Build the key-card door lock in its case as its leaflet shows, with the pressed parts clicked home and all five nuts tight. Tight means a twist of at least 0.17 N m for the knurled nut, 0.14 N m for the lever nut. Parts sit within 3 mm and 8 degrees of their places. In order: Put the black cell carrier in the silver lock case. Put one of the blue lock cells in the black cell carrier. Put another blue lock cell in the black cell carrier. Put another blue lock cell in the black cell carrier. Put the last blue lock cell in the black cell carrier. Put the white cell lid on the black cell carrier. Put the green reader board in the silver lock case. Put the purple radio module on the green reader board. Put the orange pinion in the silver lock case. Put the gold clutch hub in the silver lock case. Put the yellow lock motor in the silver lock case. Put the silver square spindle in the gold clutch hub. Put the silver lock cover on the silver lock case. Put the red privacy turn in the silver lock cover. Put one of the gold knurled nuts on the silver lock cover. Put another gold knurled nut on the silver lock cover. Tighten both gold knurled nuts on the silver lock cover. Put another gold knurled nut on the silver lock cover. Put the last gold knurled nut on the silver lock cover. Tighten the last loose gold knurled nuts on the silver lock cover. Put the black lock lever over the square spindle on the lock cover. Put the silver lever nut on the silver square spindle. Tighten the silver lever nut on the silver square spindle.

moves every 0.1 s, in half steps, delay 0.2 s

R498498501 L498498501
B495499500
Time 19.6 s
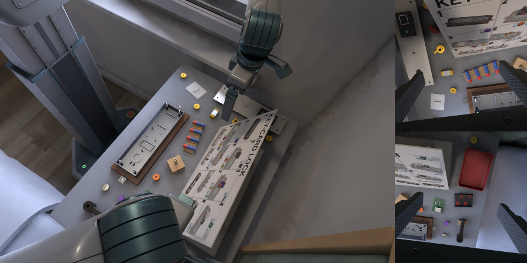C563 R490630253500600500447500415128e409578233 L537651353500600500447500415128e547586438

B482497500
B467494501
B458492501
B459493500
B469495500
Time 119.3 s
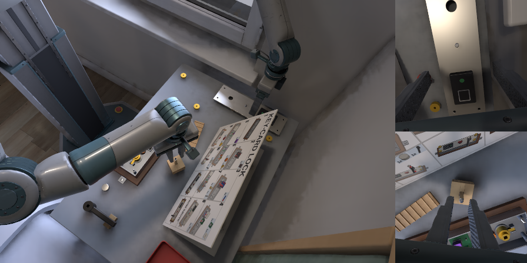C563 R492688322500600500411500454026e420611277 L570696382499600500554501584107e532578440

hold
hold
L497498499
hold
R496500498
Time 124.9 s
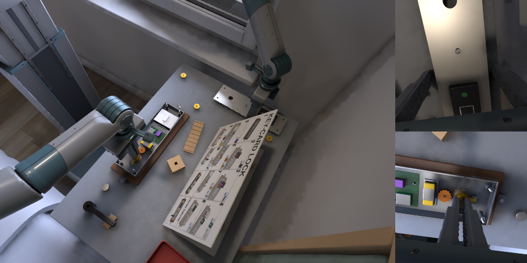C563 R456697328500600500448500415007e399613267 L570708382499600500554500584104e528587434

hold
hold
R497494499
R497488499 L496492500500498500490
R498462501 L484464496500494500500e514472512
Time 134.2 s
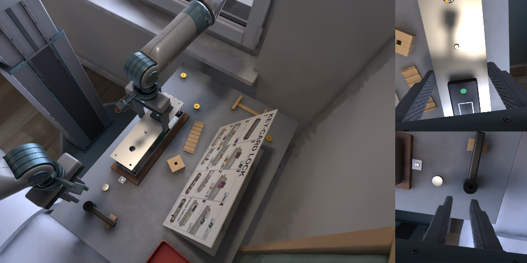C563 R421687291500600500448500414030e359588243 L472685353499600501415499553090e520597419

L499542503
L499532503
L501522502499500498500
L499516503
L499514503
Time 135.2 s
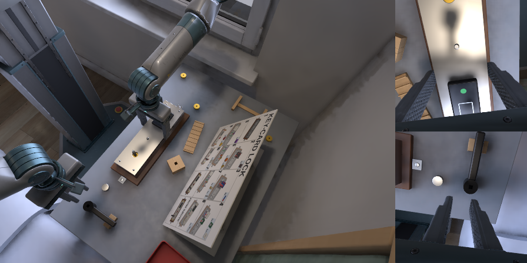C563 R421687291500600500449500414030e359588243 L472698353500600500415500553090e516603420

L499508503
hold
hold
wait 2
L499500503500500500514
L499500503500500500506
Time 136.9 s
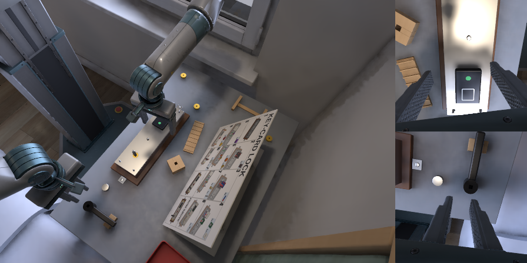C563 R421687291500600500449500414030e359588243 L477690353502600506407500536099e517601419

L610454509489488502489e542446559
L616468508483500503500
L618474512481502504493
L619474513483496503500
L619474516485486502495
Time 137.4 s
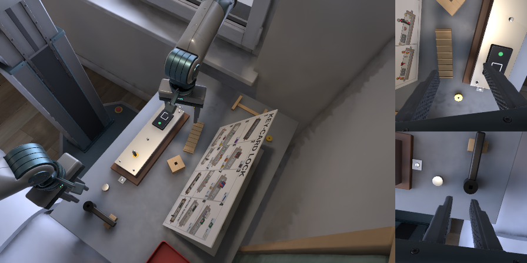C563 R421687291500600500449500414030e359588243 L500678355500600503402500520069e526590428

L617474521488476500500
L621476524490468499495
L625476526491464501500
L636478526492464498493
L646482528492462498500e508476525
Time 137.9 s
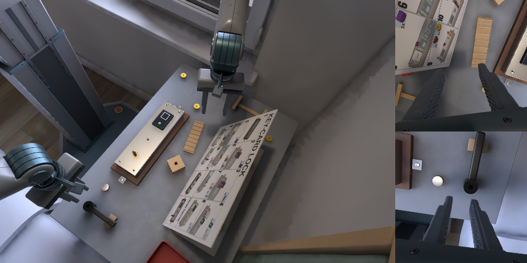C563 R421687291500600500448500414030e359588243 L526673358499600494400500505059e530583443

L641502523492466498497e504488514
L623532516489470497500e497506502
L590564507486478496500
L555584498485484495500
L530592492487490494500
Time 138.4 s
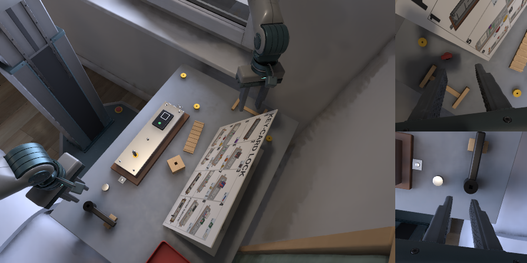C563 R421687291500600500448500414030e359588243 L556674363502599487402499480049e531579449

L517598490487494494500
L514594489488496495500
L513588490488496495500
L508566493491496496500
L502538496
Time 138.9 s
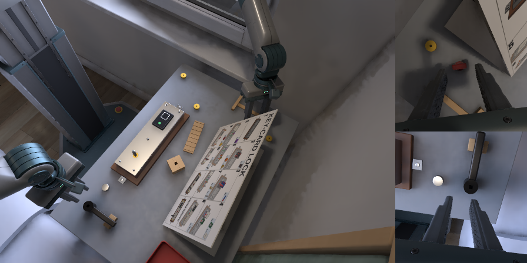C563 R421687291500600500449500414030e359588243 L563694361505597478404499473049e526590445

L497514499
L497502499
hold
hold
hold
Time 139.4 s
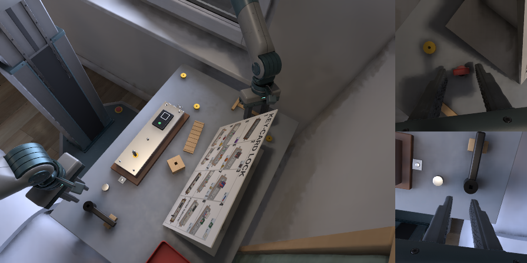C563 R421687291500600500449500414030e359588243 L564701360507597475404500472049e523595443

hold
L497498499
hold
L497496499
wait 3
L501524502500498500497
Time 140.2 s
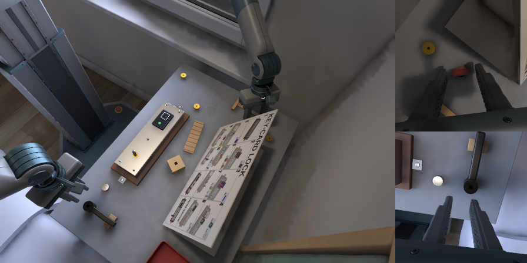C563 R421687291500600500449500414030e359588243 L564701360507597475404500472049e523595443

L501546502500494500507
L501546502
L501528502
hold
L498502504499500498477
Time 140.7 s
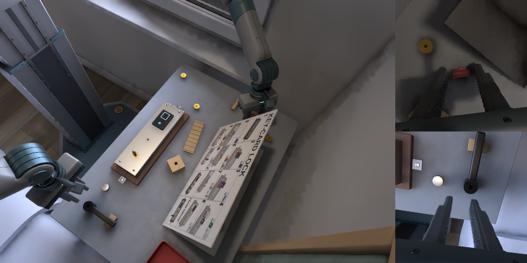C563 R421687291500600500449500414030e359588243 L564707360507597476405499469046e521599440

hold
hold
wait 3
L497496502503498501500
L485478514515490505500e512480486
L467456526529480511500e522464482
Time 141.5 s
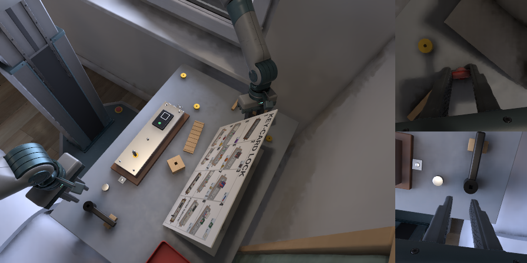C563 R421687291500600500448500414030e359588243 L564708360508597475405500469031e520600440

L444432542542468520500e529454478
L423422550549458524500
L404426550542454524500
L391436543530452519500
L381448538521450516500
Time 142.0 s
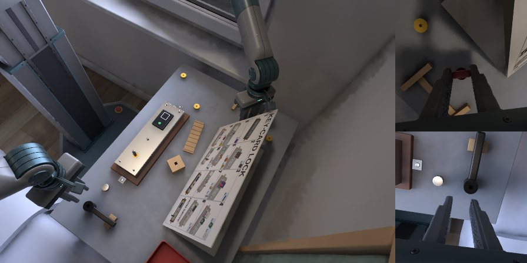C563 R421687291500600500449500414030e359588243 L556699366501600496412499453031e525593438

L375454525515450514500e500498528
L370462496510452513500e497506506
L365468464505456509500
L358478437502466503500
L358488424498476497500
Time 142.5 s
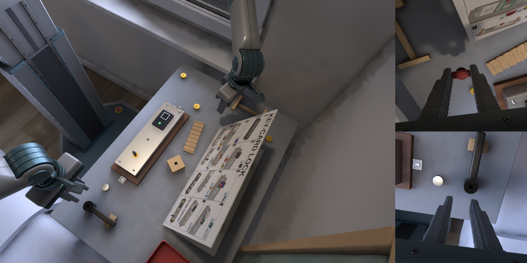C563 R421687291500600500448500414030e359588243 L531688372489599510434500425031e526590443

L354502426494490490500
L352512434488502484500e467548445
L348520443485512479500e460552444
L351522448482514478500e452556442
L359522451479510473500e442562441
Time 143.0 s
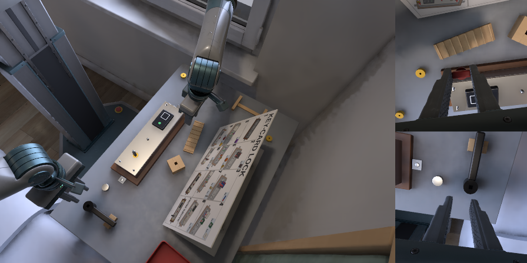C563 R421687291500600500449500414030e359588243 L500686357491599507447501415031e521599434

L374516451477502469500
L397508456476492468500
L423502464478488471500
L455500478483490480500
hold
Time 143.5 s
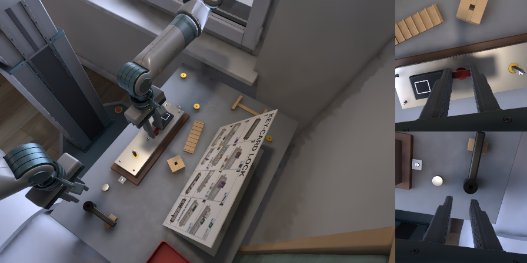C563 R421687291500600500449500414030e359588243 L471691346513599492443501418031e508612422

L496498498
hold
hold
hold
hold
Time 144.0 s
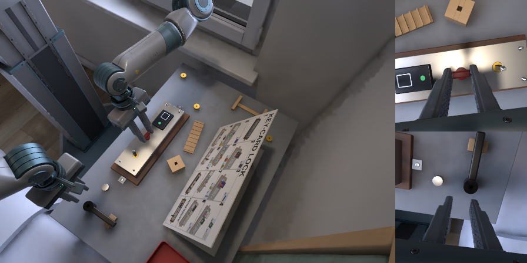C563 R421687291500600500449500414030e359588243 L466691342522597486447500415031e503617419

hold
L500500504
hold
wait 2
L501506502500498500500
L502512503
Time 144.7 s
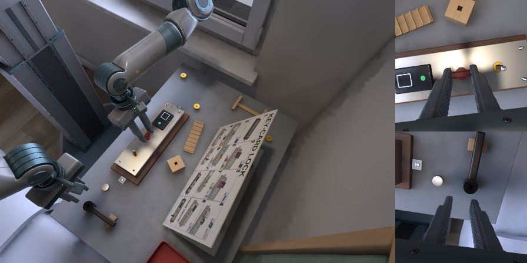C563 R421687291500600500448500414030e359588243 L466691343522597486447500415031e503617419

L501512502
L501510502
L501510502
L499514503
hold
